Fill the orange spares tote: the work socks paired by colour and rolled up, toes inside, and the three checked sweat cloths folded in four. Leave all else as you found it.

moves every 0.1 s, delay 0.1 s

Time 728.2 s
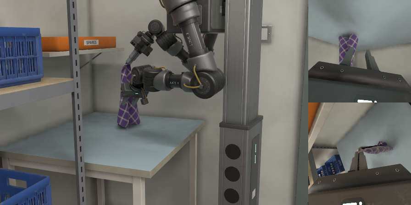C510 R465528690436577501555545570002e554536703 L466570648467568565407488465036e544535564

R520523490488514497500
R520522489487515497500
R521523489487515496500
R521522489487515496500
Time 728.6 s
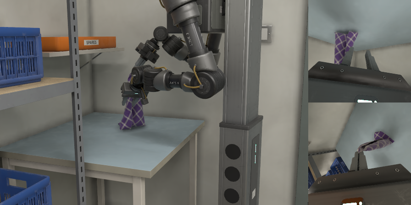C510 R474538685440580500571553547002e566538704 L466570648467568565407488465036e544535564

R520523490487516496500
R517520491488516497500
R515518492488516497500
R514516493489516497500
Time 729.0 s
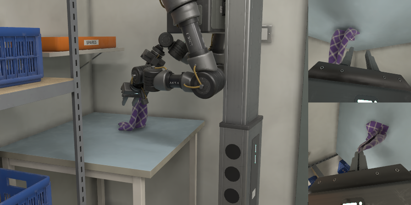C510 R481546682443582499580555522002e574539703 L466570648467568565407488465036e544535564

R514516493489517497500
R513516494489517497500
R513516493488517498500
R514516493489517497500
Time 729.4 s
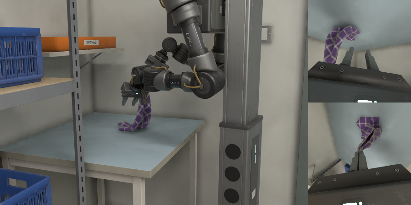C510 R486552679446584499584553494002e580538704 L466570648467568565407488465036e544535564

R514516493489516497500
R513516494489516497500
R513516493488517498500
R512515494490518498500
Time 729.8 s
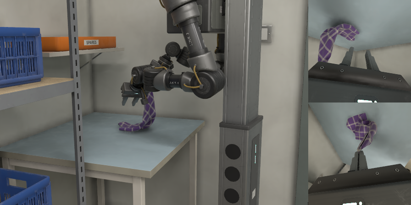C510 R491558677449586498582548468002e586538704 L466570648467568565407488465036e544535564

R512515494490518497500
R511514496491517497500
R512515498490517497500
R513515501490518497500
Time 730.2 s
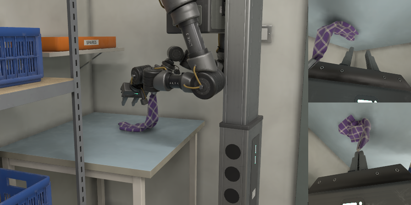C510 R495564673452587498573539444002e588537708 L466570647467568565407488465036e544535564

R514517503490518497500 L502500505500500500500
R515516501490518497500
R503500506499500500500 L503499505
hold
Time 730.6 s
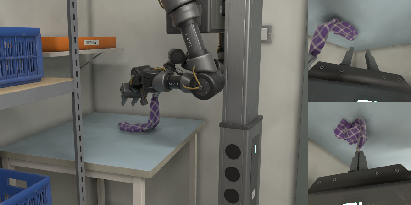C510 R496566671453588498568534435002e589537707 L466570646467568566407489465036e543535563

R503501503
hold
hold
hold
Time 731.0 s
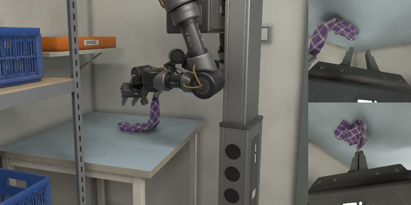C510 R497566672453588497567533434002e590537705 L466570648467568565407489465036e543535563

hold
R500500501499500501500
R500500502498501501500
R500500500497502501500
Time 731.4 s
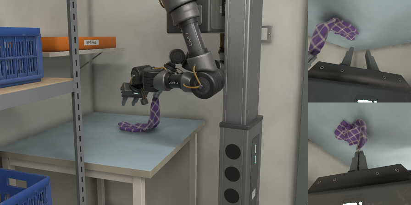C510 R497566673453588496567533434002e591537704 L466570648467568565407489465036e543535563

R500500500498502500500
R499501500498502500500
R499502502498501500500
R500502501497502501500 L500500501
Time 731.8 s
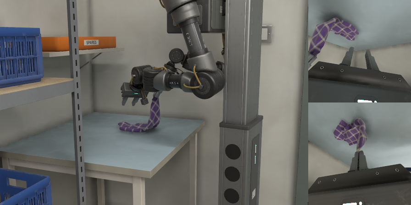C510 R497566672452588494566531431002e594539692 L466570648467568565407489465036e543535563

hold
R501501501499501500500
hold
R500501500
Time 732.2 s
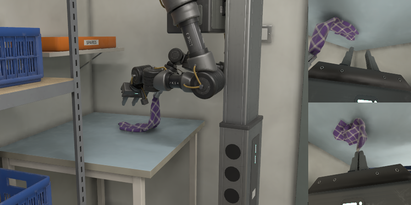C510 R497567673452587492565530430002e596539677 L466570648467568565407488465036e543535563

R500501501500501500500
hold
hold
hold
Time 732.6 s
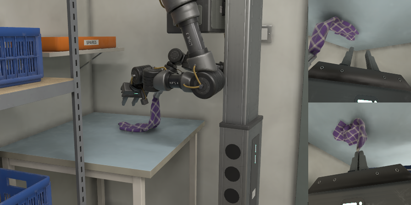C510 R497567673452587493564529429002e596539675 L466570648467568565407488465036e543535563

L498499503497502501500
L495499507494505503500
L492498513491508504500
L490498516489511505500
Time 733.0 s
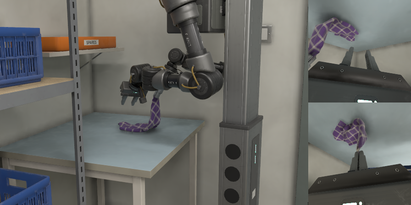C510 R497567673452587493564529429002e596539675 L465570650468571562406483471036e540537567

L488498517488512506500
L488498517487512506500e467508513
L488498517487512506500e460508508
L489498518487511505500e450508505
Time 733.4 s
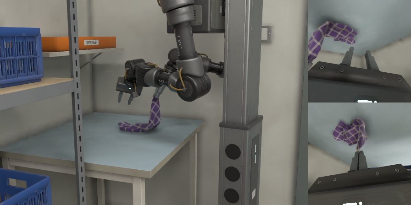C510 R497567673452587493564529429002e596539675 L461569657472578556404474488036e531539571

L489502520486508501500e442505510
L490505524484504496500
L490507526483502494500
L491506525484501494500
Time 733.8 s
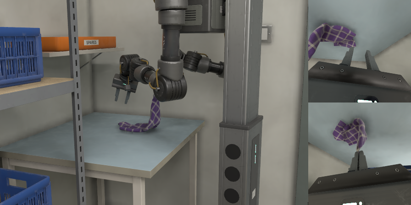C510 R497567673452587493564529429002e597539675 L456571666478589539403474504036e505541579

L493505522487501495500
L495503516490501496500
L497502510494501497500
L498501506497500498500
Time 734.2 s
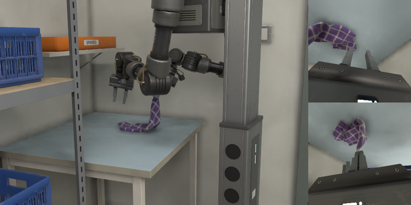C510 R497567673452587493564529429002e597539675 L454572673483595526402481508036e496538591

L499500502499500499500
hold
L500500500
hold
hold
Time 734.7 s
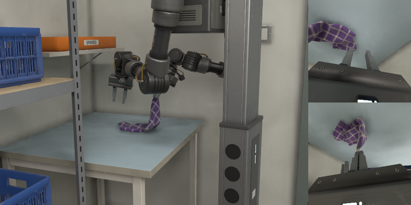C510 R497567673452587493564529429002e596539675 L453572674484595525402481509036e496537592

hold
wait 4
Le501500504
hold
hold
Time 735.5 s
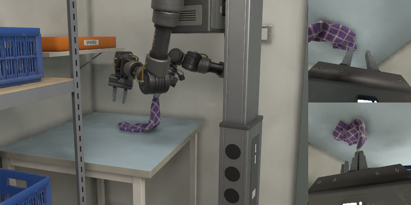C510 R497567673452587493564529429002e596539676 L453572674484595525402481509036e496537593

R500501501 L502503502500498499494e499498505
R501503503500500499500 L505507505501495498500e497498504
R503505505500501498500 L508512509502491497500
R504507508501502497500 L510516511503488496500
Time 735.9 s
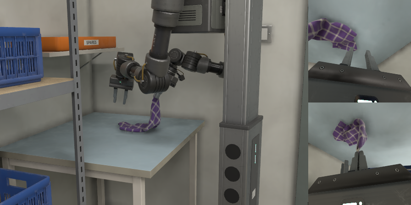C510 R498568674453588493564529429002e596539671 L455575675484596525401483502030e495537594

R504508508501502497500 L511517514504487495500
R504509509501502497500 L511517514504487495500
R505508508 L512517514503487495500
R505508508501502497500 L512517512503488496500
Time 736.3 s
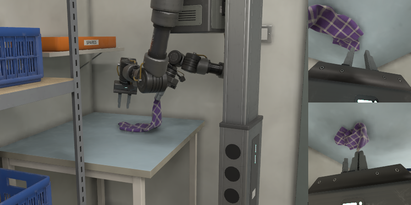C510 R499571677456589495564527428002e597539673 L459582681486595526402490484030e494536594

R505508506501502497500 L512517510503489496500
R505509511502501497500 L512518510503490496500
R505509509500501497500 L513519512502491496500
R505509509501501497500 L512518510502491497500
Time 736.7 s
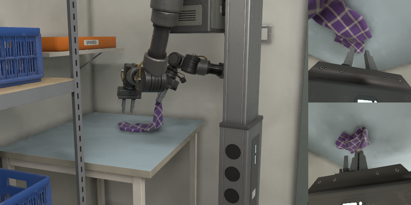C510 R501574680459591496563526427002e597539674 L463588685487595528404495471030e494536595

R503507507501501497500 L510514507501493497500e499499505
R502505505 L507510505501495498500e499499504
R501504504 L504507504501497498500
R502502502500500499500 L503505503501498499500
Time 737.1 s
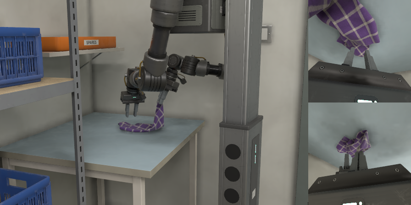C510 R502577683462592497563524426002e596539671 L467594688488595528407499463030e494535597

R501501501
hold
hold
hold
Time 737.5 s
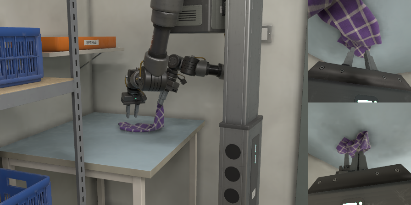C510 R502577683462593498564524427002e596539673 L468594688488595529408500462030e494535598

hold
hold
hold
Le496499500
Le492498499
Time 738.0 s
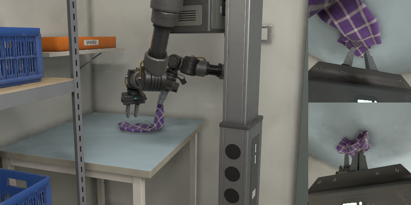C510 R502577683462593498564524427002e596539673 L468594688488595529408500462030e494535597

L500500500500500500497e489498499
L500503500500499500500
L500506501500498499500
L501510503499497499500
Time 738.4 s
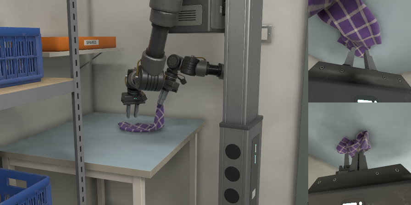C510 R502577683462593498564524427002e596539673 L467595688488595528408500461027e491535597

L501513504499496499500
L500514504499496499500
L500515502500496499500
L500515502
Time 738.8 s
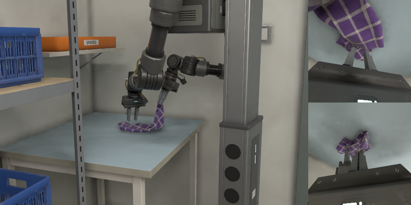C510 R502577683462593498564524427002e596539673 L468599689488596527410501457027e491534600

L500514502e494497505
L500511502e492496505
L499509500e493497503
L500506500e497499502
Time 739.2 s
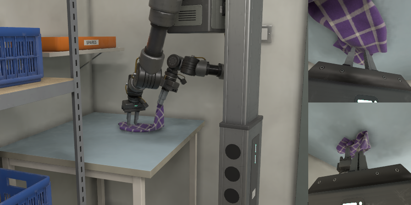C510 R502577683462593498564524427002e596539672 L468605690488596527411501455027e489532602

L500503500
hold
hold
L500500500
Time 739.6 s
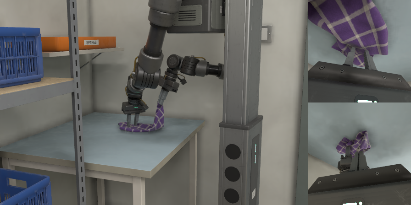C510 R502577683462593498564524427002e596539673 L468606690488596527411501455027e488532602

hold
hold
L500500500500500500497
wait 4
L500500500500500500497
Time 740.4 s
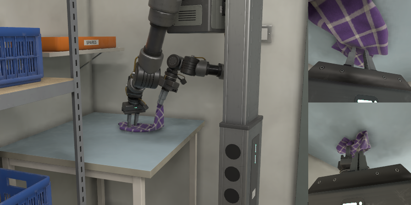C510 R502577683462593498564524427002e596539673 L468606690488596527411501455024e488532602

hold
L500500500500500500497
hold
L500500500500500500497
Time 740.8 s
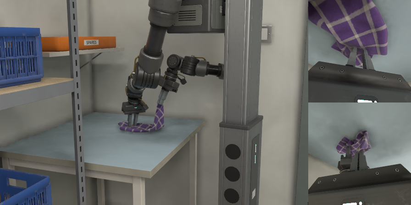C510 R502577683462593498564524427002e596539673 L468607690488596527411501455018e488532602

hold
L500500500500500500497
hold
L500500500500500500497
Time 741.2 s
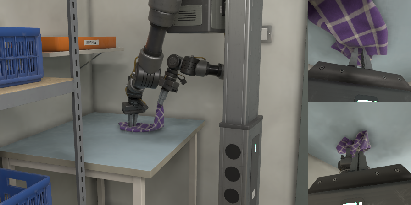C510 R502577683462593498564524427002e596539673 L468607690488596527411501455012e488532602

hold
L500500500500500500497
hold
L500500500500500500497
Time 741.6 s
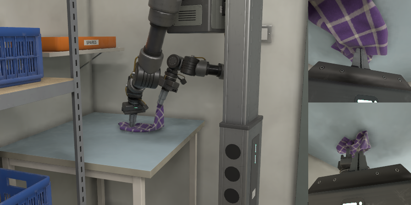C510 R502577683462593498564524427002e596539673 L468607690488596527411501455001e488532602

hold
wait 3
L500495499
L500491498
L500492498
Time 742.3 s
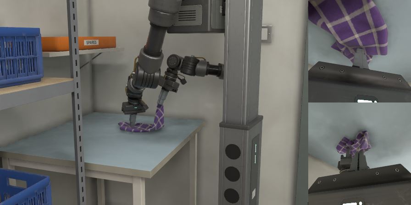C510 R502577683462593498564524427002e596539673 L468605690488596527411501455000e489533602

hold
hold
hold
hold
L500500500500500500530
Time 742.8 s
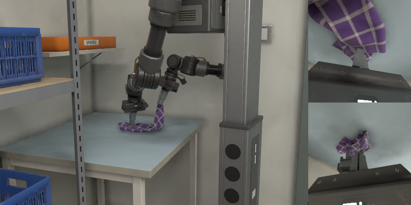C510 R502577683462593498564524427002e596539673 L468604689488596527411501455000e489533601

hold
hold
hold
hold
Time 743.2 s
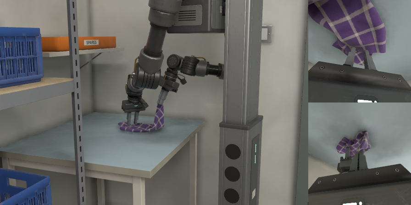C510 R502577683462593498564524427002e596539673 L468604689488596527411501455030e489533601

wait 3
L501501500499502500500
L501503501499504500500
L502505502499506501500
L502507502499506501500
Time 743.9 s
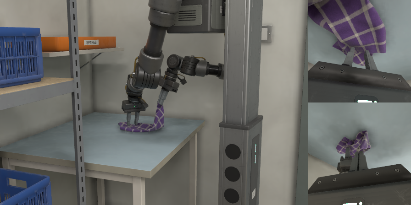C510 R502577683462593498564524427002e596539673 L468605690488596526410501457030e488533602

L502506501499506501500
L501505501499505500500
L501503501
L501502500499502500500
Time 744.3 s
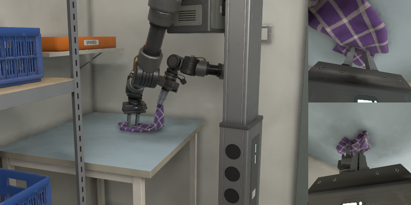C510 R502577683462593498564524427002e596539673 L468607690490596526406499465030e487532604

hold
L500500500
hold
hold
L500500500500500500497
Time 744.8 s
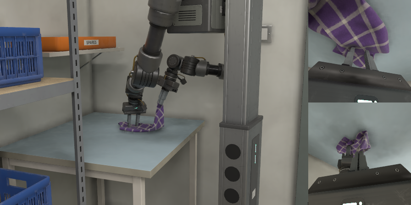C510 R502577683462593498564524427002e596539673 L469607690490596525406499466030e487531604

hold
hold
L500500500500500500497
L500500500500500500497
hold
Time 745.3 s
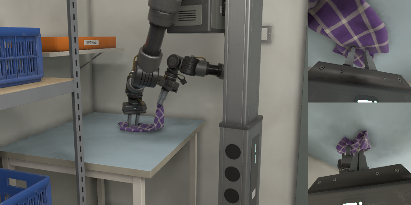C510 R502577683462593498564524427002e596539673 L469608690490596525406499466024e487531604

L500500500500500500497
hold
L500500500500500500497
hold
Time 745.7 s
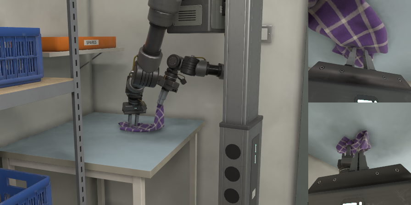C510 R502577683462593498564524427002e596539673 L469608690490596525406499466018e487531604

L500500500500500500497
hold
L500500500500500500497
hold
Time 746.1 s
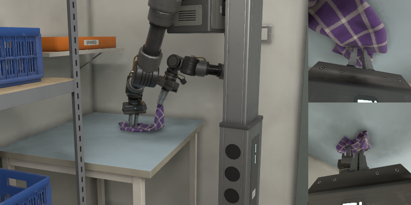C510 R502577683462593498564524427002e596539673 L469607690490596525406499466013e487531604

L500500500500500500497
hold
L500500500500500500497
hold
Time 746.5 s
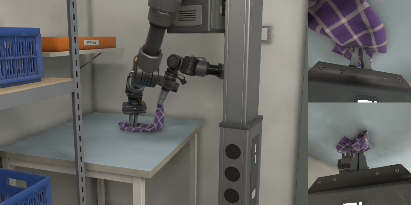C510 R502577683462593498564524427002e596539673 L469608690490596525406499466002e487531604

L500500500501500500497
hold
L500500499500500500500
hold
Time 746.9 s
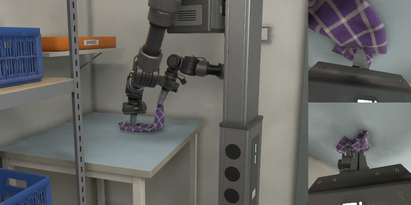C510 R502577683462593498564524427002e596539673 L469608690490596525406499466000e487531604

L500500500
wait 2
L500496500
L500492500
L500493500
hold
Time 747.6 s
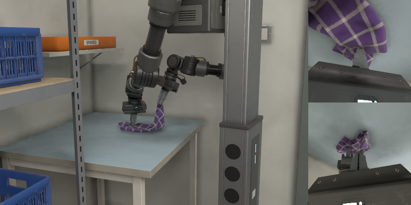C510 R502577683462593498564524427002e596539673 L468606690490596525406499466000e487532603

hold
L500500500500500500528
hold
hold
hold
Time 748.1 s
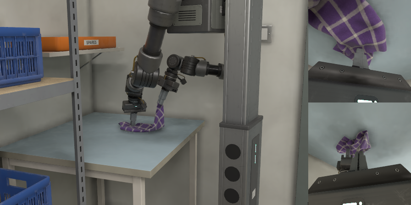C510 R502577683462593498564524427002e596539673 L468605690490596525406499466013e487532603

hold
hold
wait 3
Le493498500
Le488496501
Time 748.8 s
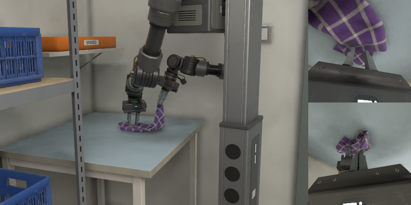C510 R502577683462593498564524427002e596539673 L469605690490596525406499466028e487532603

hold
L500502500499500499500
L500504500498500499500
L500505501497500499500
